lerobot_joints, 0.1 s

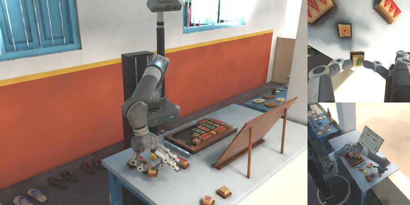R joints 18 44 -31 69 10 89 -128, 648 -336 952, 15 18 -97, 62 75 24, 24, tips 0 -26 158, 30 111 168, 0 22 160, -30 112 167. Torso joints 668. Base. Camera 1534 -842 1652, -80 47 -36, 51 86 -2
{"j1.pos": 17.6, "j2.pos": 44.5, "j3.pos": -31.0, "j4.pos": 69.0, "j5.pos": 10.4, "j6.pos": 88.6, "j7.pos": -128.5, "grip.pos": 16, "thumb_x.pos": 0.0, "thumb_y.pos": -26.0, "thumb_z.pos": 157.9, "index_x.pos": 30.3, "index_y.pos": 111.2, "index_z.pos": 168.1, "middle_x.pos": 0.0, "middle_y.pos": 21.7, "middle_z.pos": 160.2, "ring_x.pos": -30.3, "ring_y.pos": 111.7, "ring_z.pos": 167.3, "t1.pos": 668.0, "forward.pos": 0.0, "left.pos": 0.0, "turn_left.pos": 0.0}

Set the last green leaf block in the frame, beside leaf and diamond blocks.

{"j1.pos": 11.9, "j2.pos": 38.5, "j3.pos": -34.2, "j4.pos": 78.2, "j5.pos": 11.6, "j6.pos": 85.0, "j7.pos": -124.1, "grip.pos": 6, "thumb_x.pos": 0.0, "thumb_y.pos": -20.0, "thumb_z.pos": 154.8, "index_x.pos": 30.3, "index_y.pos": 108.6, "index_z.pos": 169.6, "middle_x.pos": 0.0, "middle_y.pos": 13.2, "middle_z.pos": 156.6, "ring_x.pos": -30.3, "ring_y.pos": 103.6, "ring_z.pos": 172.3, "t1.pos": 668.7, "forward.pos": 0.0, "left.pos": 0.0, "turn_left.pos": 0.0}
